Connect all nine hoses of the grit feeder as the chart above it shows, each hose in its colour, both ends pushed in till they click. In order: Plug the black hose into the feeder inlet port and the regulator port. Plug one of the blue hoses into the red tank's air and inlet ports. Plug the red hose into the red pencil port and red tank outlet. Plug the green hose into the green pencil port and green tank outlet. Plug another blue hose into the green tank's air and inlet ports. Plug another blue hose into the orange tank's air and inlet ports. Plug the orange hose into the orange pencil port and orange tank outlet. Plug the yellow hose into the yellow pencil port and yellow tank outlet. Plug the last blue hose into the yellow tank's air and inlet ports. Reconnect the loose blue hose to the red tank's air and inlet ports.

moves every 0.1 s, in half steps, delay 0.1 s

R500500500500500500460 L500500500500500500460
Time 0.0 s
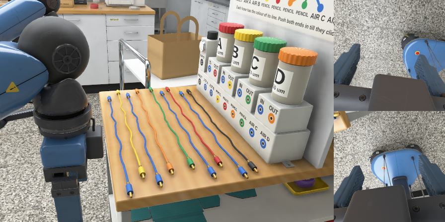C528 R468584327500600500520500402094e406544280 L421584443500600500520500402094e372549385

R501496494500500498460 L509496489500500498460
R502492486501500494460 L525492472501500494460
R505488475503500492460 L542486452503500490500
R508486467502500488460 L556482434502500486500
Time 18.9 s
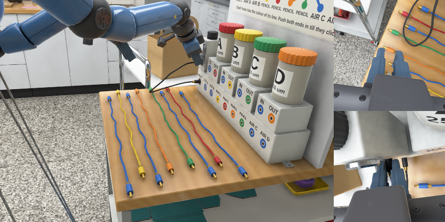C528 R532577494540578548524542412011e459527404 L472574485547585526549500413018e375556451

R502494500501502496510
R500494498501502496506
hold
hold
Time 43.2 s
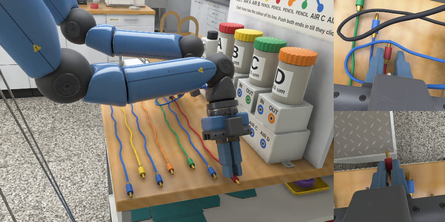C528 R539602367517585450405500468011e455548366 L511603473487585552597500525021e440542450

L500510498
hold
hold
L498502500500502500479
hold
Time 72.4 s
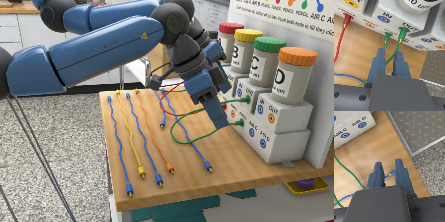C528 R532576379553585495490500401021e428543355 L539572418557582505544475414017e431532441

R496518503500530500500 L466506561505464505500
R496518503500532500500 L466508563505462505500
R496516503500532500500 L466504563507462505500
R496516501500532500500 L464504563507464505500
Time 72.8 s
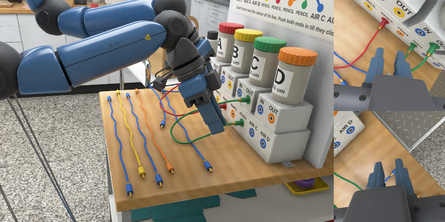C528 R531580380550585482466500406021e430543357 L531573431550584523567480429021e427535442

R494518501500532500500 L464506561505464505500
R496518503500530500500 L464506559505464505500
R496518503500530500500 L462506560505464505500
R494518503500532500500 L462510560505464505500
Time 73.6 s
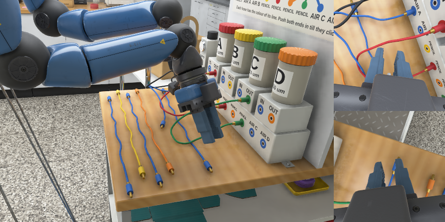C528 R529589381536585460426500433021e439540363 L514577458522585549596490474021e424537447

R492518503500530500500 L458522550501464506500
R492516503502530500500 L464530543501464506500
R495518505502532500500 L470538534501464508500
R495518505500530502500 L482550519501466508500
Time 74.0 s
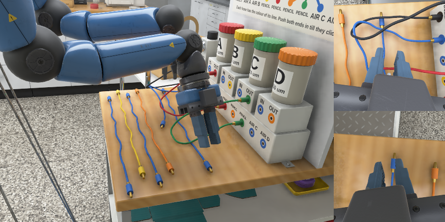C528 R528593381525585453412501453021e444538367 L505584468503585553600495502021e424537449

R494514503500526502500 L495558505499468506500
R496510503500520500500 L500548500499476504500
R498508500500514500500 L500532498498484502500
L498516498498492500500
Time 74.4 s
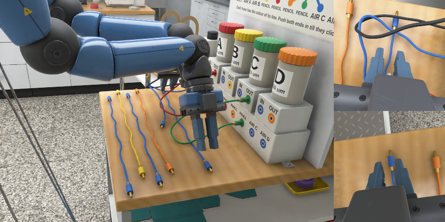C528 R527596382516585449405500470021e449536370 L504595470488585552597500523021e432533449

L498504500500496500500
R496498501
hold
hold
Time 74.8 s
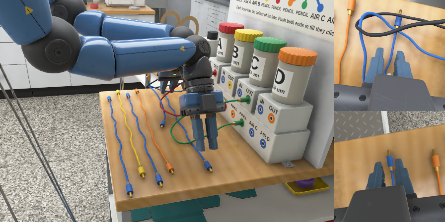C528 R527596382515585449404500472021e450535371 L504596470486585551597500526021e434532449

hold
R503520494500502500500
R506540487500504500500
R505538491
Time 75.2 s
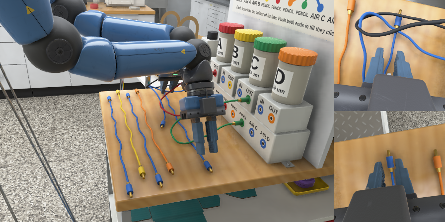C528 R527599381514585449404500473021e451535371 L504596470486585551597500526021e434532449

R502528498
R500516500
R500508500
R500504500
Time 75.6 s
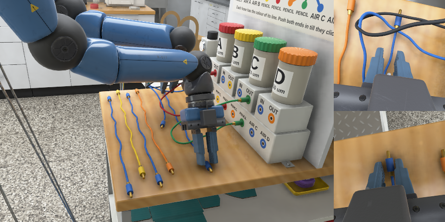C528 R528605380514585449404500473021e453534371 L504596470486585551597500526021e434532449

hold
hold
R500502500500500500479
hold
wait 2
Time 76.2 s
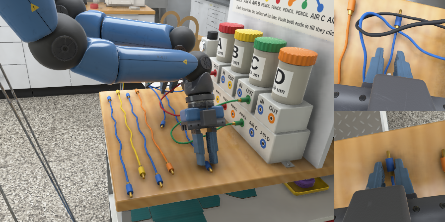C528 R528605380514585449404500473021e453534372 L504596470486585551597500526021e434532449

hold
hold
hold
hold
R501492492
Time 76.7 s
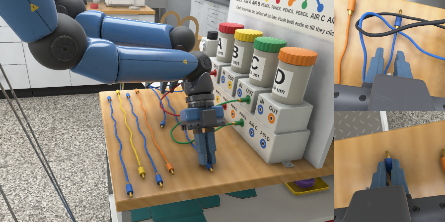C528 R528605381514585449404500473011e453534372 L504596470486585551597500526021e434532449

R504484481
R508484469
R511492460
R509496462
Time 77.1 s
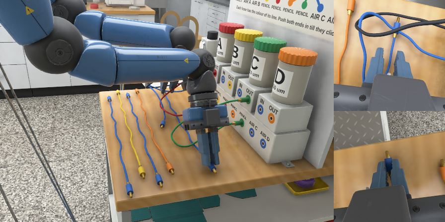C528 R529602376514585449404500473011e452535369 L504596470486585551597500526021e434532449

R506496471
R504498483
hold
hold
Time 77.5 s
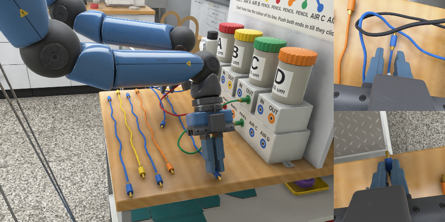C528 R530602370514585449404500473011e451536367 L504596470486585551597500526021e434532449

hold
hold
L500508512500502500500
L500516526
L498520533500502500500
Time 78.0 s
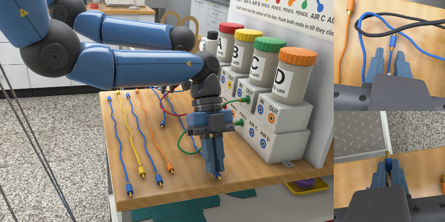C528 R530602370514585449404500473011e451536367 L504597471487585552597500526021e434532450

L500520528
L500524518
L501526506
L500520498
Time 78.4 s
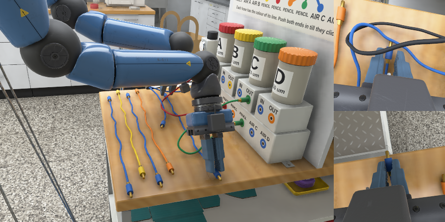C528 R530602370514585449404500473011e451536367 L504602477487585552597500525021e434532452

L500510498
hold
hold
L500500500500500500479
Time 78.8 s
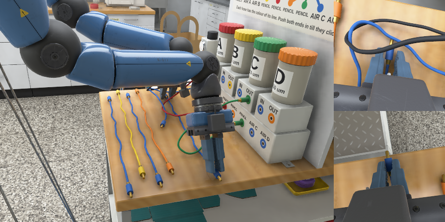C528 R530602370514585449404500473011e451536367 L504605477487585552597500525021e435531451

hold
hold
hold
hold
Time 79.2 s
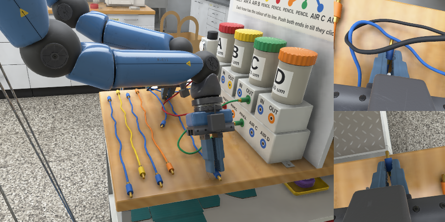C528 R530602370514585449404500473011e451536367 L504605477487585552597500525012e435531451

hold
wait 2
R493480505500492500500 L499484496500508500500
R483462508500482500500 L495468493500516498500
R462448505500474500500 L484454486499524496500
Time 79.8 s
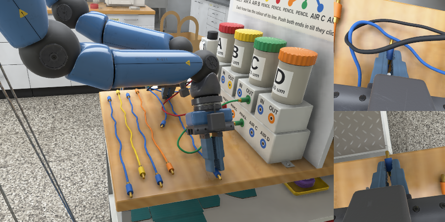C528 R530600371516585449404500471011e450536366 L504603476488585552598500522011e434532451

R441440500500468500500 L471444480501530496500
R429436496500464500500 L456442476501532496500
R429438498500464500500 L446446473501534496500
R444444504498464500500 L442448474499534496500
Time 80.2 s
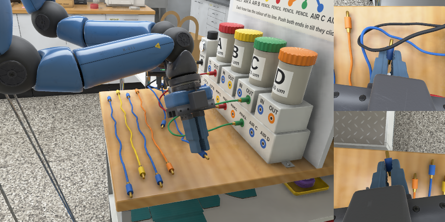C528 R519588371527585455414501449011e433542359 L498592472503585553600496501011e418539451

R465450513498464500500 L444450473499534496500
R498462529500464500500 L456454472499534496500
R528474541500462500500 L470460470499534496500
R553482549498462500500 L493468465499534496500
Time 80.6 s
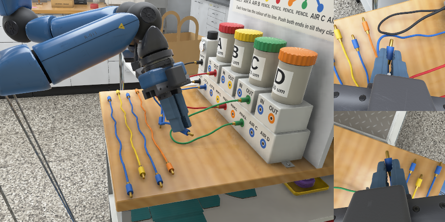C528 R511577373538585463429501430011e422544354 L488582466518585550597493478011e398543453

R566486558500462500500 L515474460499534496500
R571488561502464500500 L536480457497534496500
R571488559502464500500 L552484453495534497500
R568488557500462500500 L558486452495534495500
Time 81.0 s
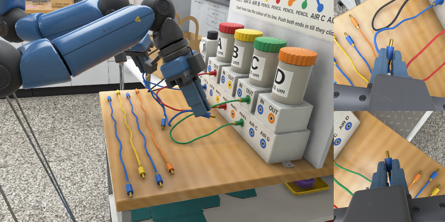C528 R523574385547585475452500412011e431542359 L487575458533584543588489453011e394544453

R568490555500462500500 L558486452495534495500
R569496545502466500500 L558486452495534497500
R565504535502468500500 L560488453497536496500
R554520523500470498500 L563492455495536495500
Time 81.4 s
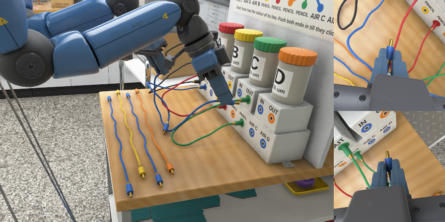C528 R540572399552585490482500402011e442539365 L502572446546584528570485430011e401543451

R536538515500470498500 L565496457495534497500
R519554505502472500500 L565498461495534497500
R506564499502472500500 L566500463494534497500
R500570498500472500500 L564502465494532497500
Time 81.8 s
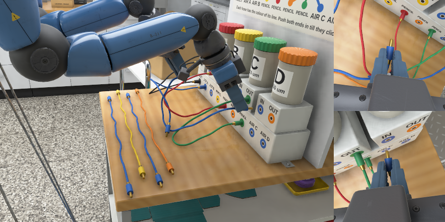C528 R549579403553585502504500400011e447538366 L517571437554583512549481415011e410541449

R500570498500474500500 L558502468495530497500
R504556499500480500500 L545502476498524498500
R506538499500488500500 L530500484498516498500
R504520501500494500500 L515498492498508498500
